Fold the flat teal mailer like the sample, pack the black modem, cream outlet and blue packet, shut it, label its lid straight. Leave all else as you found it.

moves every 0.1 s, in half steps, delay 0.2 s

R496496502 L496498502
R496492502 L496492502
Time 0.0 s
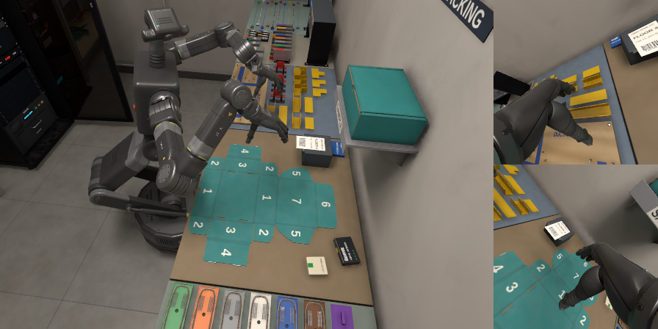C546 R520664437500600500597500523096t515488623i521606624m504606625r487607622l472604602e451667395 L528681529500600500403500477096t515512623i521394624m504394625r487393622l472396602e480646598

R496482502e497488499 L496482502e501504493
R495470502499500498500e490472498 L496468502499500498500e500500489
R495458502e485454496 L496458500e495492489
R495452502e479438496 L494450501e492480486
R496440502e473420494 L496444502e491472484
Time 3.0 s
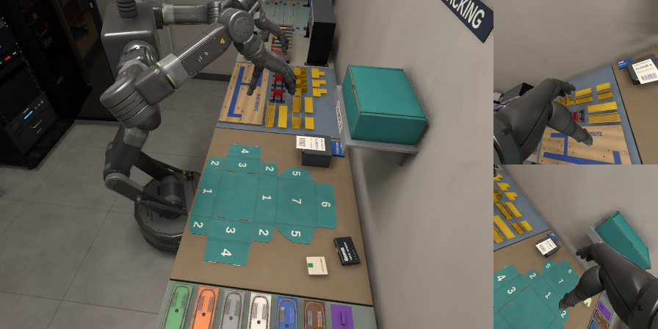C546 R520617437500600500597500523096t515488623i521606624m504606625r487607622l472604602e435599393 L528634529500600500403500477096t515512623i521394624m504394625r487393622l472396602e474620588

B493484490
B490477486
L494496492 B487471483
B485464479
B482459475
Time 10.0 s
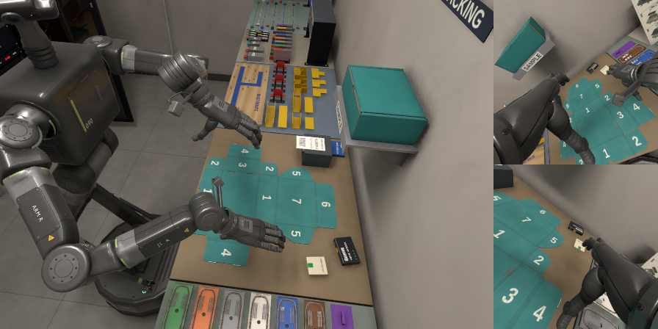C546 R510691363507599509600493501096t515464606i521630607m504630608r487631604l469624585e412656324 L489634394500600500401500514096t515536606i521370607m504369608r487369605l469375583e460620469

R522496575489486490500e535496535
R515498554493490494500e527496525
R507496530497494497500
R501496513499498498500
hold
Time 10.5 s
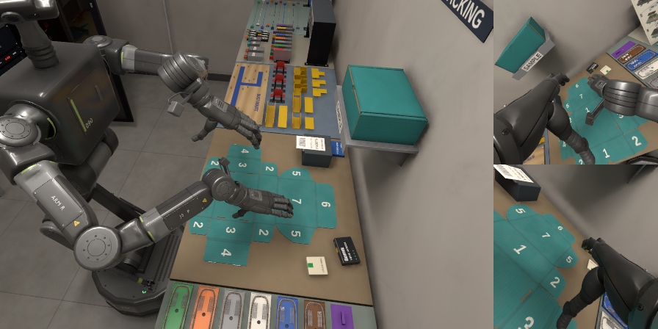C546 R517691380513599502598487513096t515464606i521630607m504630608r487631604l469624585e421655332 L489634394500600500401500514096t515536606i521370607m504369608r487369605l469375583e460620469

R498498501
hold
hold
hold
R497496503
hold
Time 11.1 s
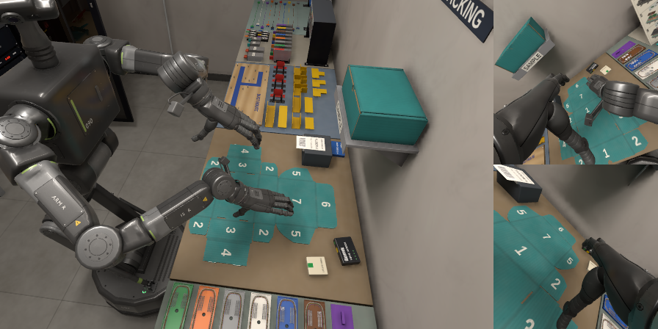C546 R516691380514599502598486513096t515464606i521630607m504630608r487631604l469624585e421655332 L489634394500600500401500514096t515536606i521370607m504369608r487369605l469375583e460620469

R497496503
R497496503
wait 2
R498502501 L516510530499502498500e509498535
R498508501 L535522559499504498500e516492576
R499512503 L551532580498506496500e517482604
R499514507 L553538586498506496500e510492603
R497516503 L554546588499506498500e503516597
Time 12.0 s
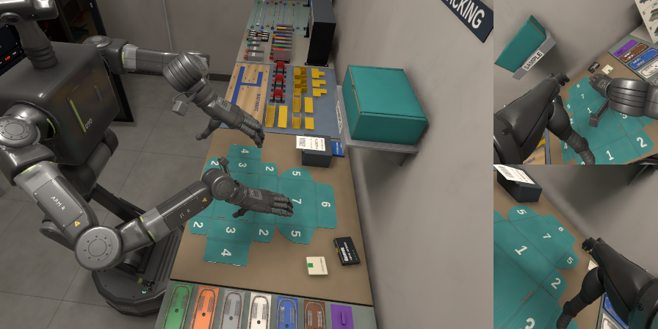C546 R516692380514599502598486513096t515464606i521630607m504630608r487631604l469624585e421656332 L494637401501600500401501516096t515536606i521370607m504369608r487369605l469375583e462618482

R498512501 L552546582498508496500e498530589
R497518499 L550554578498508496500e493550578
R498518501 L548558579498506496500
R498518501 L547562576498506496500
R496518502 L546566574500508496500
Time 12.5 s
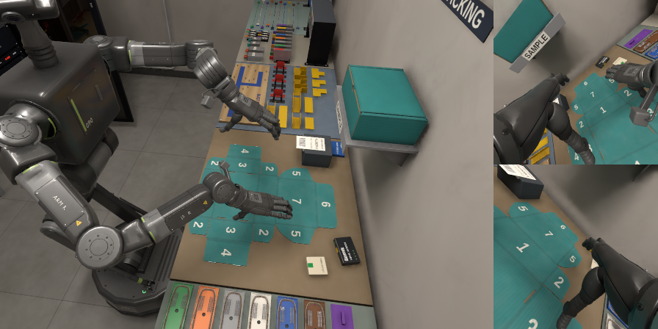C546 R516697381514599502598486513096t515464606i521630607m504630608r487631604l469624585e420658333 L508650422504600498403504522096t515536606i521370607m504369608r487369605l469375583e461627504

R498518501499502498500 L542572569499508494500
R498516501 L539578564498508495500
R498516501500500500500 L533586555498510495500
R498514501 L531590550498510495500e476538539
R498512501 L525596541499508494500
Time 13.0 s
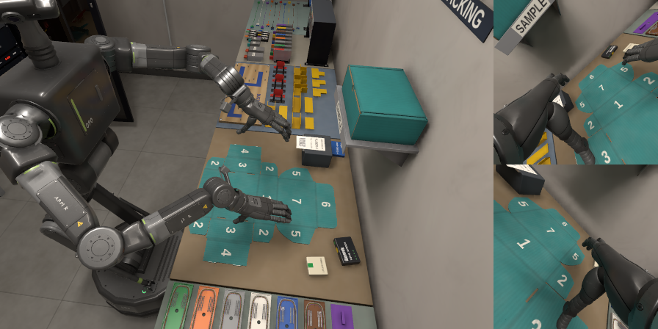C546 R516702381514599502598486512096t515464606i521630607m504630608r487631604l469624585e419660334 L519669440508600497405508529096t515536606i521370607m504369608r487369605l469375583e455638519

R498512501 L519598533499508494500
R498510501 L512604523498510495500
R498508501 L506600515498510496500
R498506501 L501590506
R498506501 L498568501
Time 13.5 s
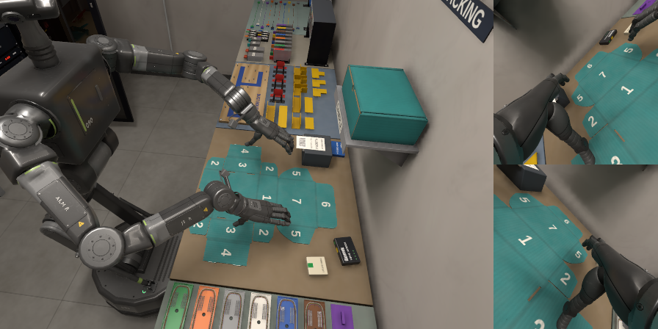C546 R516706381514599502598486512096t515464606i521630607m504630608r487631604l469624585e419661335 L525695449512599495408513537096t515536606i521370607m504369608r487369605l469375583e449649524

R497504499 L497538499499500498500e497514493
L498512501
hold
hold
hold
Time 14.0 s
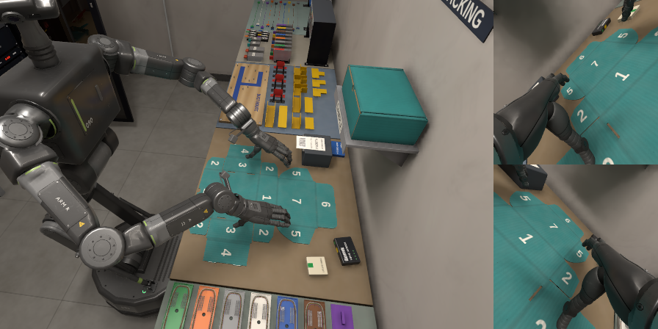C546 R516707381514599502598486512096t515464606i521630607m504630608r487631604l469624585e418662335 L525707449513599495409514539096t515536606i521370607m504369608r487369605l469375583e448653523

hold
L498494501
hold
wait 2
R497522503 L495522502
R494546507 L492544506
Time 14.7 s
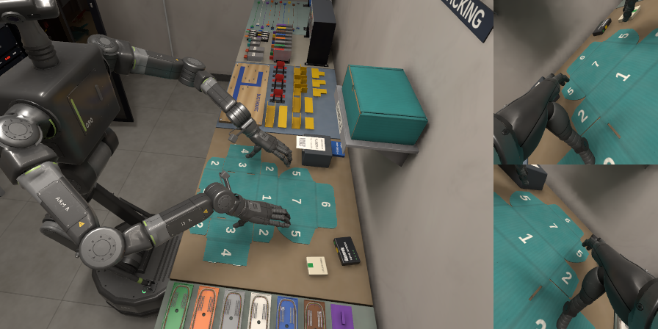C546 R516707381514599502598486512096t515464606i521630607m504630608r487631604l469624585e418662335 L525707449513599495409514538096t515536606i521370607m504369608r487369605l469375583e448653523

R493548505 L492548506
R496530502 L497532503
R498520501 L498520501
R496516502 L496516500
R486508502 L486508502
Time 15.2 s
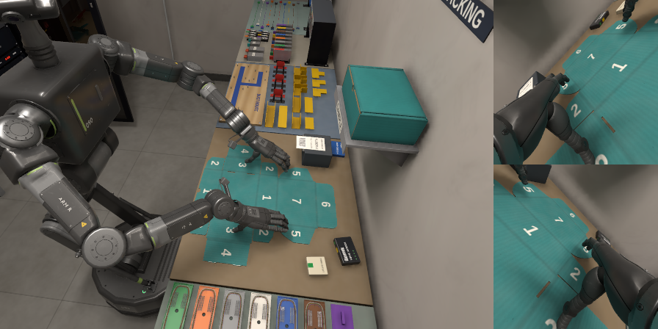C546 R516717381514599502598486512096t515464606i521630607m504630608r487631604l469624585e417665337 L525716450513599495409514538096t515536606i521370607m504369608r487369605l469375583e446657522

R472502506 L471502504
R459502507 L459500507500498500500
R451502508 L452500510
R447502508 L448500510t501500500e481502532
R445502509500498500500e469506474 L444500512
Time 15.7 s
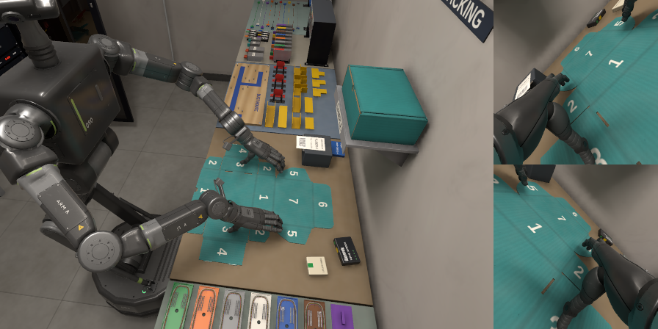C546 R509718383514599502598486512096t515464606i521630607m504630608r487631604l469624585e413668335 L518718451513599495408514538096t515536606i521370607m504369608r487369605l469375583e443659526

R442502508t501499501e469504474 L443498510
R442502508 L445500509
R445502509 L448500510
R449502509t499500500 L451500508
R456502509 L458500508500498500500
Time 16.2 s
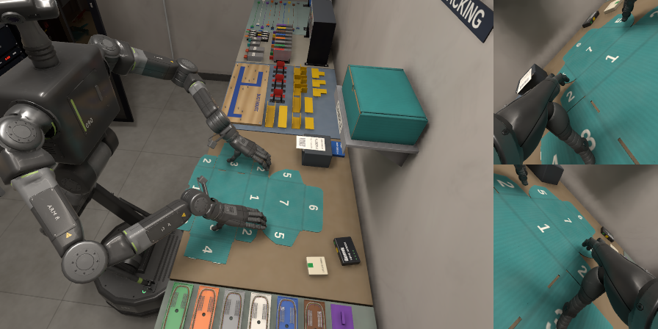C546 R496718385513599502598487513096t515463606i521630607m504630608r487631604l469624585e405669329 L504718454513599495408514538096t515536606i521370607m504369608r487369605l469375583e437660534

R463502505t499501500 L464500507
R475502502 L477500503
R487498501 L492496501
R496484500t503500500 L498480501
R502464499 L495464498
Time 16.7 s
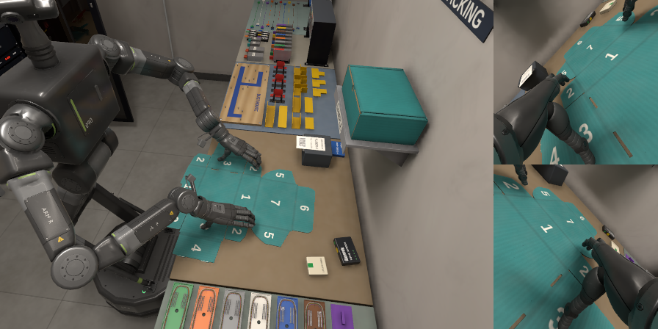C546 R489718386513599502598487513096t512464606i521630607m504630608r487631604l469624585e401670327 L497718455512599495408513537096t515536606i521370607m504369608r487369605l469375583e434661537

R518446496 L471456489
R537440495500500500500 L446460478500502500500
R554446494499508518500 L426476461502504504500e503504492
R565452493499516538500 L415490446502506505500e509514476
R571456497500520548500 L410500435503508507500
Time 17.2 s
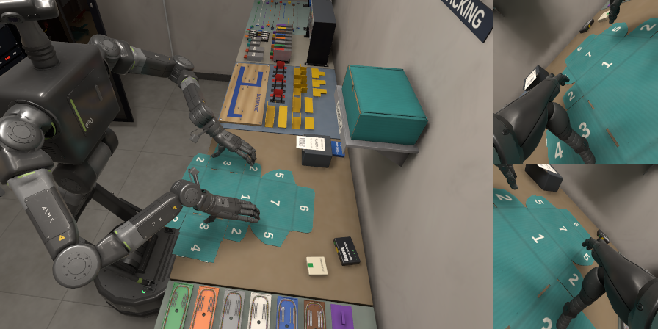C546 R495707385509600501599491511096t515464606i521630607m504630608r487631604l469624585e408665328 L487709451512599495408513538096t515536606i521370607m504369608r487369605l469375583e434660538

R568462501500520550500 L414502435503506507500
R563468505501518546500 L418502433503506507500
R556476504499516542500 L424502437502506505500
R549486502498516536500 L425504435505508507500
R540492502500514529500 L427508434506508508500e513528431
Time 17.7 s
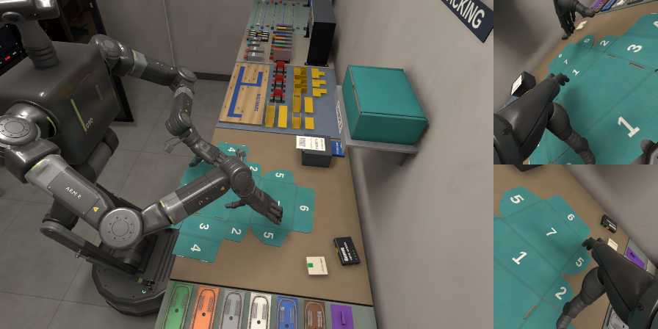C546 R511698386467594503594533495096t515464606i521630607m504630608r487631604l469624585e434651349 L466710434506600497410507543096t515536606i521370607m504369608r487369605l469375583e437668526

R524498500500510520500 L441516445503508507500e507522442
R510498498 L467524471502506505500
R501500497498500501500 L487524490
R497498499
hold
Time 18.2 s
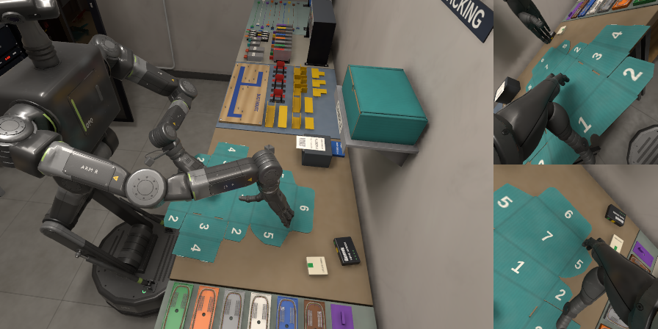C546 R517697386453588506588547489096t515464606i521630607m504630608r487631604l469624585e442642364 L455715423500600500412500548096t515536606i521370607m504369608r487369605l469375583e437673515

L498498501
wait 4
L497500499
hold
hold
R498494501 L498492501
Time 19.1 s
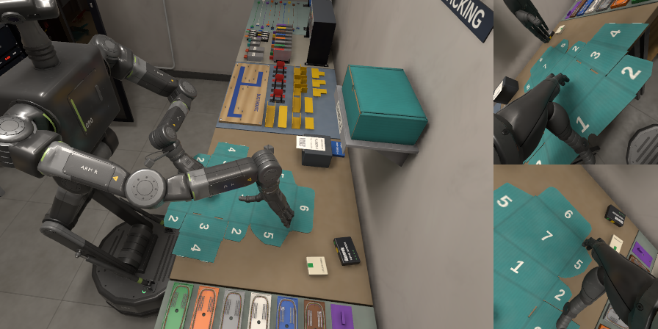C546 R516697386454588505588547489096t515464606i521630607m504630608r487631604l469624585e442643364 L454715423500600500412500548096t515536606i521370607m504369608r487369605l469375583e437674515

R498474501 L498464501
R498454501 L506440504
R495452498500498489500 L534448518498500495500
R488466499499496478500 L566478536496498491500e506468548
R477484497498492470500e462534418 L586496547493498490500e500464559
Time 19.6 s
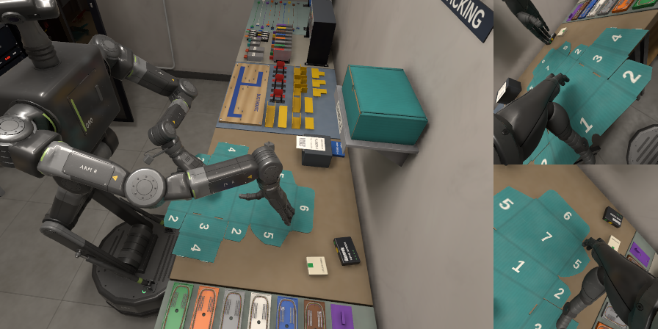C546 R517691386454589505588546489096t515464606i521630607m504630608r487631604l469624585e442641361 L456708424501600500413501548096t515536606i521370607m504369608r487369605l469375583e439671516

R466498498499490463500 L592498549494498492500
R452516495498490461500 L591498547497498493500
R443524495499490459500 L594498548498498495500
R437538495499490463500 L591498547498500495500
R435546496499490468500 L591498547498500495500
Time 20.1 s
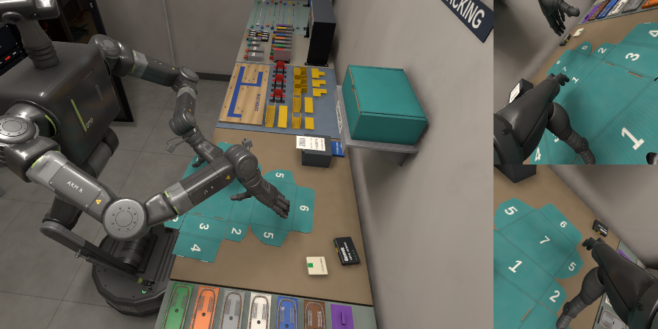C546 R510691385483599501598517496096t515464606i521630607m504630608r487631604l469624585e427653339 L478707435508600496412509547096t515536606i521370607m504369608r487369605l469375583e439662528

R439552496499492472500 L592498549e507470521
R447550495500494476500 L588500546497498497500e508472514
R456544495501496482500 L580498541
R466534498501496487500 L560498532498498496500
R480520500 L535498520
